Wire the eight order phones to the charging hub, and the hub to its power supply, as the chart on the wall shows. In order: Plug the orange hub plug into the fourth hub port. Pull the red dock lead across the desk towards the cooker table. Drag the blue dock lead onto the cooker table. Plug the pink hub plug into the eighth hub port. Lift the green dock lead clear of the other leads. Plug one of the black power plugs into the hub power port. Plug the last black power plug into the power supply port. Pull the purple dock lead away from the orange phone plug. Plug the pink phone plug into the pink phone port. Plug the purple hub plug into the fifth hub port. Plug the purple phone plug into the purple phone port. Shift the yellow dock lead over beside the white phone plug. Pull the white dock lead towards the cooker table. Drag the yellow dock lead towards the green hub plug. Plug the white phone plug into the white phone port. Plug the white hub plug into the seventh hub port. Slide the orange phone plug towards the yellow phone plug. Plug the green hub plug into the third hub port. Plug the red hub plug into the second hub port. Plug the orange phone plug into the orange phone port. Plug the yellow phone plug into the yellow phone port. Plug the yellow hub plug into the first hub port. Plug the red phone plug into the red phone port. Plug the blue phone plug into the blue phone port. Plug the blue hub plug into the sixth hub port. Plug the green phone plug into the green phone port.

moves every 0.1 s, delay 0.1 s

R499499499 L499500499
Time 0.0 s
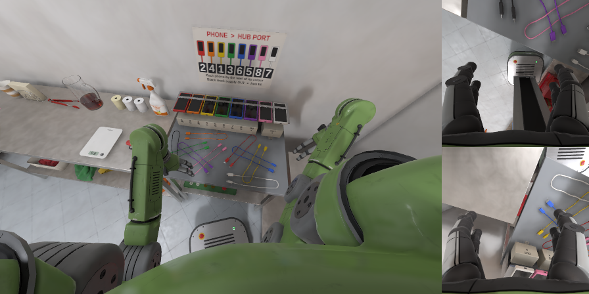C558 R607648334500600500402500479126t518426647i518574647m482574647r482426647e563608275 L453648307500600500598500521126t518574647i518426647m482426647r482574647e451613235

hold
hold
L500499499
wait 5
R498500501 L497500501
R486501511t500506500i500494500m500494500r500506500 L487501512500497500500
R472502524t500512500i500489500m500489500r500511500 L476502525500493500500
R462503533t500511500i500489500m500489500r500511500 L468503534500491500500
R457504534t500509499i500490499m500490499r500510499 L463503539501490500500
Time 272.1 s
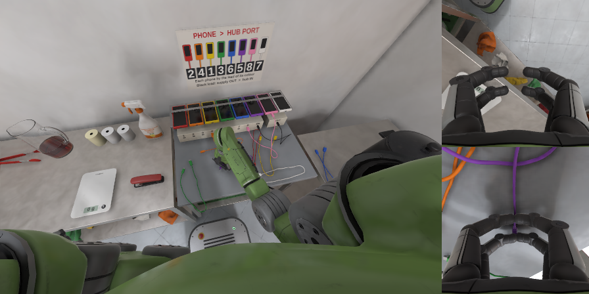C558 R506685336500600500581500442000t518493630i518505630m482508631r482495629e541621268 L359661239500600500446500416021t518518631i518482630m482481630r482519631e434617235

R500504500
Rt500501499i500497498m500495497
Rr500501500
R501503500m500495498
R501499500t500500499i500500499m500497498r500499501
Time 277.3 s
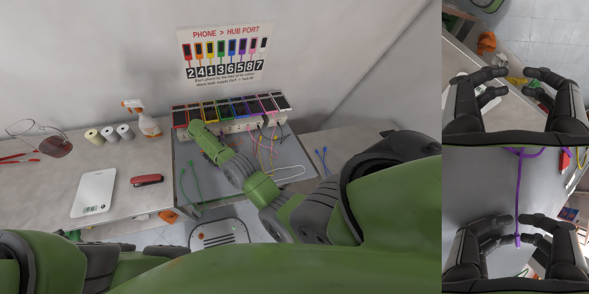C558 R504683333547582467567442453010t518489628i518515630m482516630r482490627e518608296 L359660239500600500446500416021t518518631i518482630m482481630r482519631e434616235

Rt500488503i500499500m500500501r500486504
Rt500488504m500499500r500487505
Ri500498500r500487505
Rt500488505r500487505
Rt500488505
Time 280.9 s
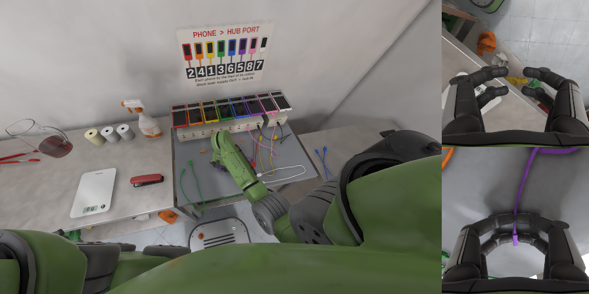C558 R504687334500600500589500455000t518493631i518506631m482509630r482489630e542622266 L359660239500600500446500416021t518518631i518482630m482481630r482519631e434616235

Rt500521482i500470470
Rm500468470r500532471
Ri500469470r500532472
hold
Rm500468471
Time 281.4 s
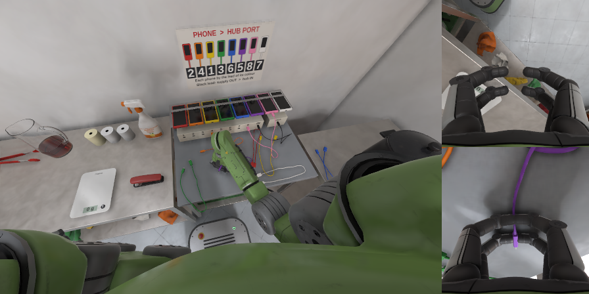C558 R504687333500600500589500455000t518496628i518504629m482508629r482491628e542623266 L359660239500600500446500416021t518518631i518482630m482481630r482519631e434616235

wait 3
R500499500
R501492499
R502482499
R505473497
R511466493
R516463490e507491490
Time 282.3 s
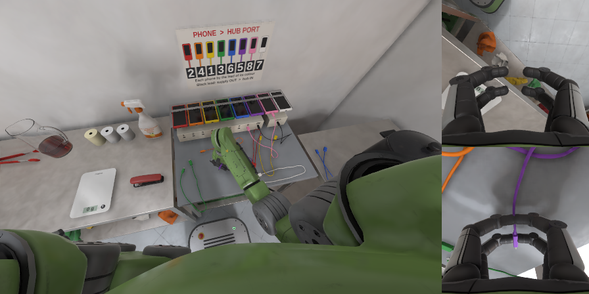C558 R504680333500600500589500455000t518495628i518504629m482508629r482491628e542620266 L359660239500600500446500416021t518518631i518482630m482481630r482519631e434616235

R519461489499501500500e507495490
R519466483499504500500e508498487
R518475475499507499500e510498480
R514491468499511499500
R507508463499515499500
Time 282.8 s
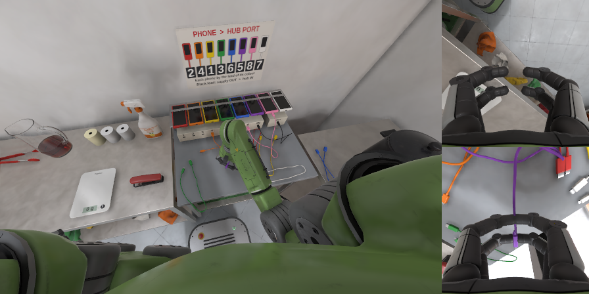C558 R513662325499600501587501450000t518495628i518504629m482508629r482491628e547617257 L359660239500600500446500416021t518518631i518482630m482481630r482519631e434615235

R498521467502521502500
R489527478508526505500
R482527492514530508500
R476526504518532511500
R473524509520532512500
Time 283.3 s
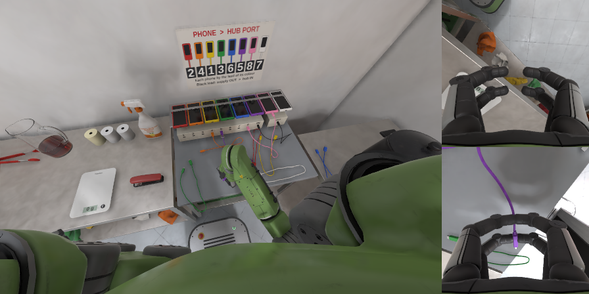C558 R510672313495599513559514420000t518495628i518504629m482508629r482491628e556628244 L359660239500600500446500416021t518518631i518482630m482481630r482519631e434616235

R473523510519530511500
R476519507517522510500
R481514502513511507500
R486510499510503504500
R491507499507500502500
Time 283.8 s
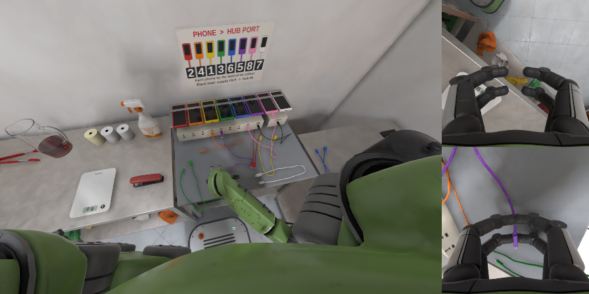C558 R497682317492588546515547413000t518495628i518504629m482508629r482491628e564637243 L359660239500600500446500416021t518518631i518482630m482481630r482519631e434616235

R495505499504499501500t500518485i500471473m500471475r500530476
R499505499t500507493i500486488m500485489r500517489
Rt500492501i500506499m500504500r500499500
Rt500487502i500514501m500511502r500492502
Rt500486503i500516502m500513502r500492501
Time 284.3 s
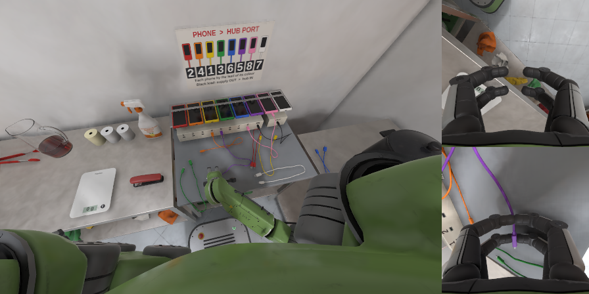C558 R493683317490585552515553416000t518493628i518504628m482507628r482489630e565637244 L359660239500600500446500416021t518518631i518482630m482481630r482519631e434616235

Rt500489502i500516503m500514503r500493500
Rt500497501i500515504m500514504r500497500
Rt500501500i500514504m500513504r500500501
Rt500503500i500513504r500501500
Ri500513504m500511504
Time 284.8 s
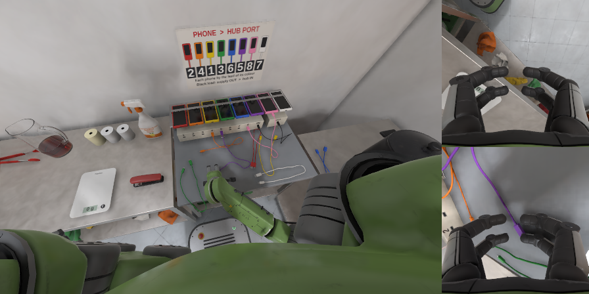C558 R493682318490585552515553416020t518480631i518516628m482516629r482481631e564637245 L359660239500600500446500416021t518518631i518482630m482481630r482519631e434616235

Ri500512505m500510504
Rm500509504
R504506497i500511505m500509504
R504503497
R505499499494501498500
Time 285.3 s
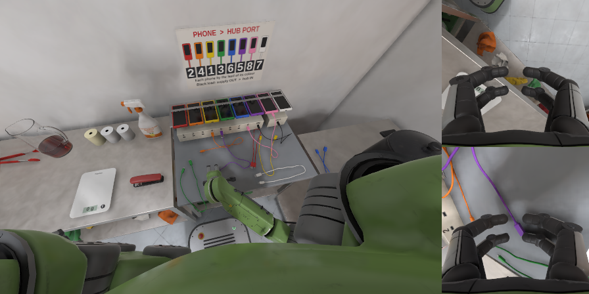C558 R493682317490585552515553416021t518482631i518519630m482519631r482482630e564637245 L359660239500600500446500416021t518518631i518482630m482481630r482519631e434616235

R507494500482501495500i500507503m500505502
R508489502471500494500t500501499i500497498m500497498r500501499
R508487502462500493500t500506497i500485493m500486493r500509496
R505489501467500495500t500501500i500495497m500495498r500501500
R501492501483500498500t500499500i500496498m500497498r500502500
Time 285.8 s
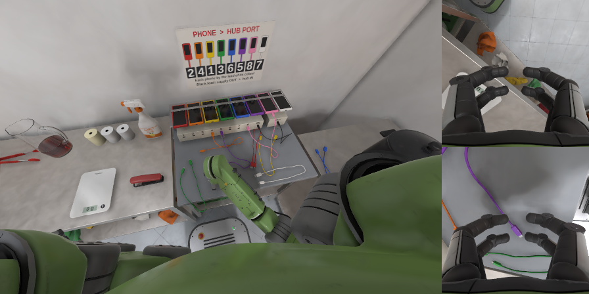C558 R497679316498599515517515403022t518484630i518521631m482521631r482484629e550634253 L359660239500600500446500416021t518518631i518482630m482481630r482519631e434615235

Rt500506497i500489495m500489495r500510495
Rt500499501i500499501m500500501r500497501
hold
hold
R500501502500492500500r500497502
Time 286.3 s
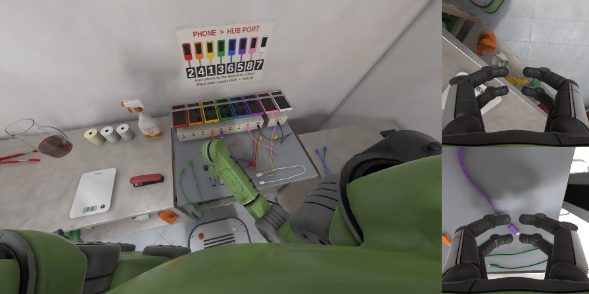C558 R497677316500600500517500401014t518485630i518515629m482515629r482486629e545632258 L359660239500600500446500416021t518518631i518482630m482481630r482519631e434616235

R499503505500484500500t500499500
R499503505500481500500
R499503504500481500500
R499503504500482500500
R499503504500482500500
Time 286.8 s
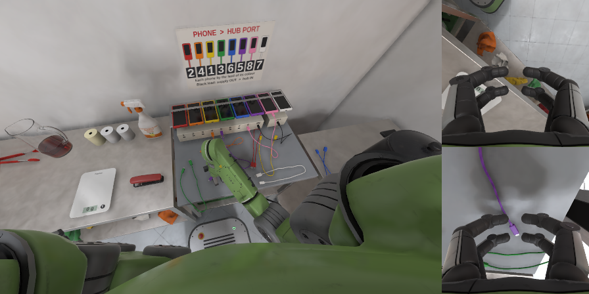C558 R496679318500600500542500409019t518483631i518517630m482518630r482483631e544631260 L359660239500600500446500416021t518518631i518482630m482481630r482519631e434616235

R499504504500481501500
R499504504500482501500
R499508504500485500500
R499511503501489500500
R498513499501494500500
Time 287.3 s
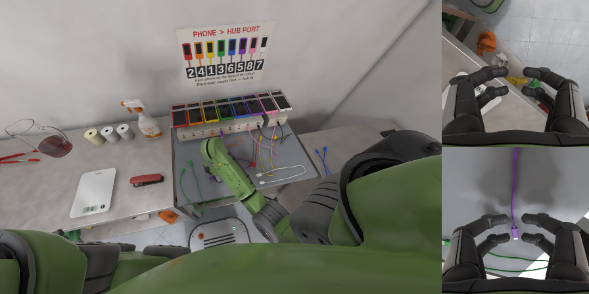C558 R495682320500600500569500427019t518483631i518517630m482518630r482483631e543631262 L359660239500600500446500416021t518518631i518482630m482481630r482519631e434616235

R497512496
R498507497
hold
R501501499
hold
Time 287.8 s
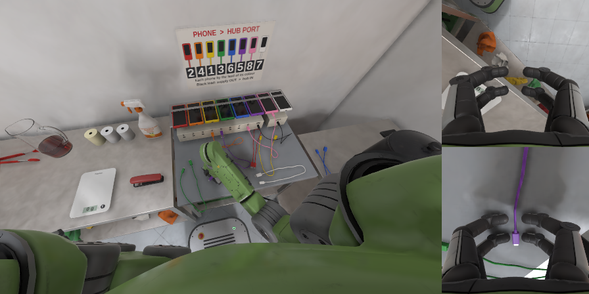C558 R494686320500600500573500431019t518483630i518517630m482518630r482483630e543632261 L359660239500600500446500416021t518518631i518482630m482481630r482519631e434616235

Rt500503500i500498500m500497500r500503500
Rt500505500i500495500m500495500r500505500
Rt500505500
Rt500504500i500495500m500495500r500505500
Rt500503500i500495500m500500501r500500501
Rt500503500i500495500m500501500r500499500
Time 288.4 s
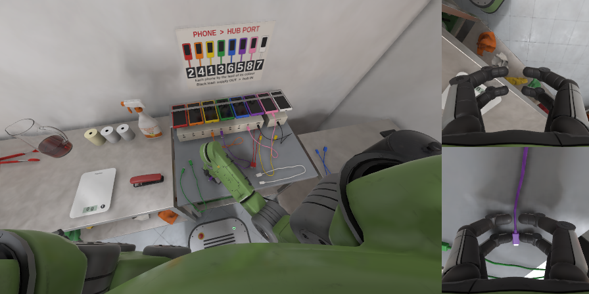C558 R494686320500600500573500431007t518489630i518512630m482513630r482487631e543632261 L359660239500600500446500416021t518518631i518482630m482481630r482519631e434616235

Rt500503500i500495500r500499500
Rt500504500i500495500
Ri500495500
Rt500504500i500495500
Rt500502500i500497500
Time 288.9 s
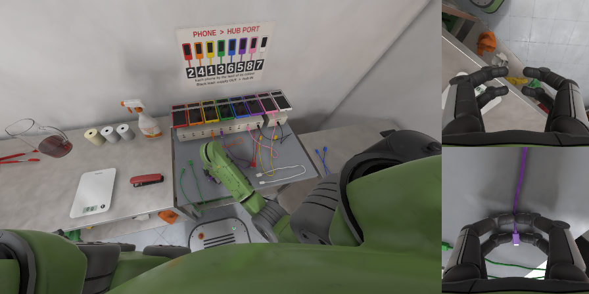C558 R494686320500600501573500431000t518492631i518507631m482514630r482486631e543632261 L359660239500600500446500416021t518518631i518482630m482481630r482519631e434616235

Rt500509493i500486490m500486492r500514492
Rt500518485i500473477m500473481r500527480
Rt500524478i500466465m500467471r500533470
Ri500467467m500468472r500533471
Ri500467467m500467472
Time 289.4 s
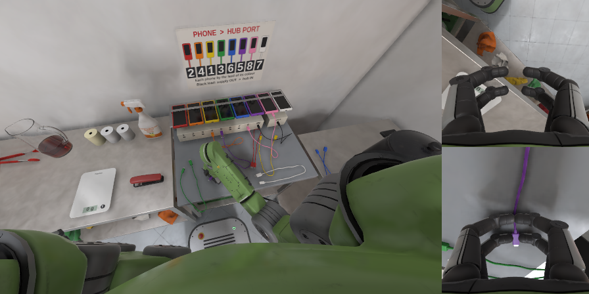C558 R494686320500600501573500431000t518493631i518505630m482512629r482489629e543632261 L359660239500600500446500416021t518518631i518482630m482481630r482519631e434616235

hold
hold
Rm500467471
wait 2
R502497499
R503491500
R503479503t500524478
R505469506500502500500
R512466516499514500500i500466467r500534470
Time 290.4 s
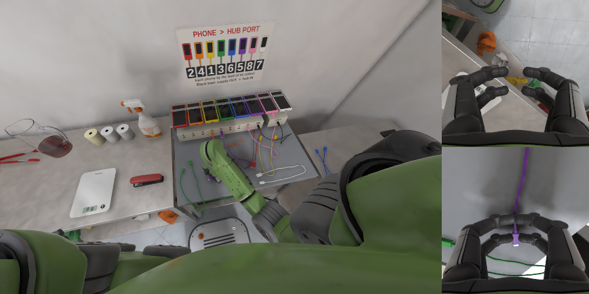C558 R494682320500600501573500431000t518493631i518505630m482512630r482488630e543631261 L359660239500600500446500416021t518518631i518482630m482481630r482519631e434616235

R520468527499526500500i500466466
R524469535500532500500
R526470536500533500500
R529471535500533500500m500466470
R533474534500534499500
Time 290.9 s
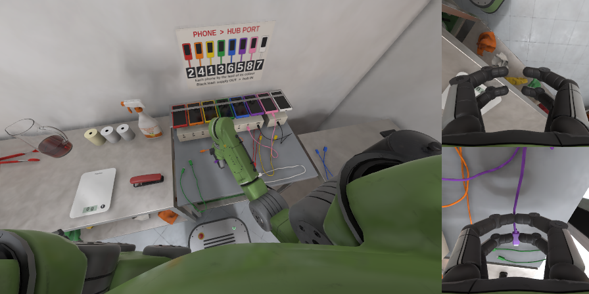C558 R504665335499600500536500407000t518493631i518505631m482512630r482489630e540624270 L359660239500600500446500416021t518518631i518482630m482481630r482519631e434616235

R538478532500535499500
R541481529500536499500
R543484527500536499500
R544485527501536500500
R544487527501537500500
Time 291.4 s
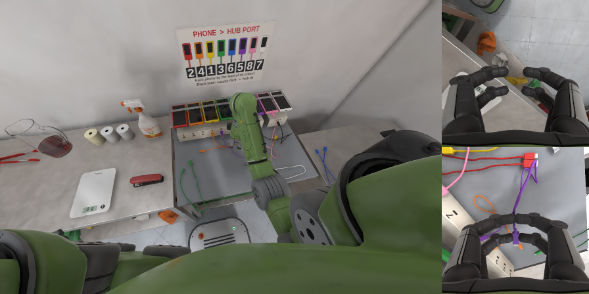C558 R524654352500600499471499404000t518493631i518505631m482512630r482489630e542617282 L359660239500600500446500416021t518518631i518482630m482481630r482519631e434615235

R545488527500537499500
R545491528500538499500
R544494529501538499500
R540500531501539499500
R534506532501537500500
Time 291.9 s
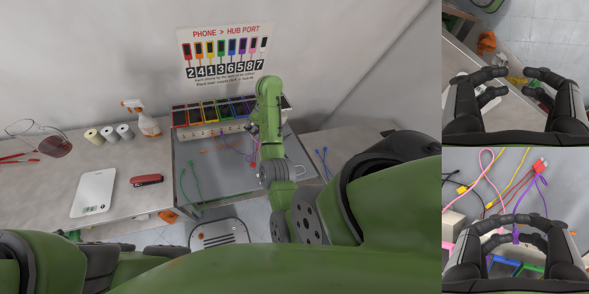C558 R547649367500600500416500446000t518493631i518505631m482512630r482489630e548614296 L359660239500600500446500416021t518518631i518482630m482481630r482519631e434615235

R521513531501524500500
R508517527
R501512515
R499503504
hold
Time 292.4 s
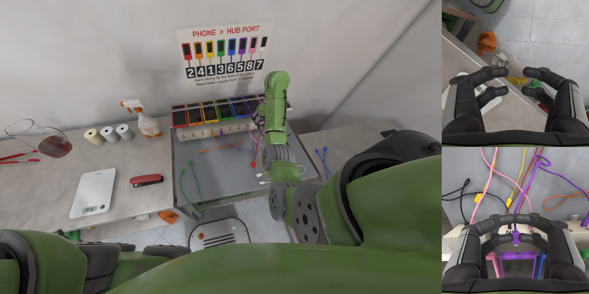C558 R557655381500600499402500480000t518494631i518505631m482512630r482489630e552617309 L359660238500600500446500416021t518518631i518482630m482481630r482519631e434615234

R499499498
hold
hold
R499499505
R498499510
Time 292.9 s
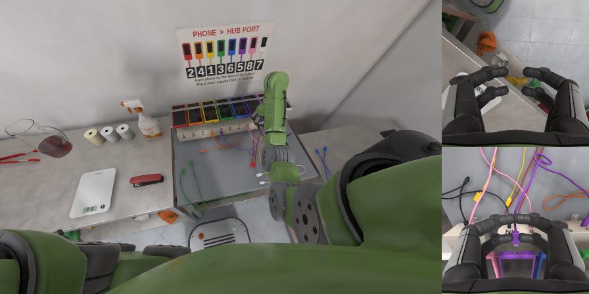C558 R557655382500600500402500479000t518493631i518505631m482512630r482489630e552617309 L359660238500600500446500416021t518518631i518482630m482481630r482519631e434615235

R498499509
R498499506
Re500494503
hold
hold
